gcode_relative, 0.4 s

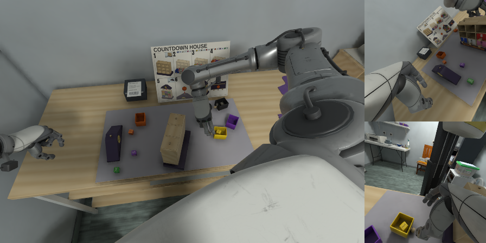R 398 -384 120, -24 -28 -93, -78 63 1, 66, tips 12 10 134, 26 92 136, 7 92 135, -11 43 71. L 573 189 212, 0 0 -100, -67 74 0, 17, tips 15 -27 134, 16 -74 135, 7 -47 80, -11 -44 71. Base. Head -33 55. Camera 116 -40 757, 47 -31 -82, -55 -84 0

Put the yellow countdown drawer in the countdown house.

T1 G91 G1 X-10.4 Y-36.8 Z-33.3 A0.5 B-0.4 C0.4 S65.3
T2 G91 G1 X0.0 Y-0.4 Z0.1 A0.0 B0.0 C0.0 S16.4
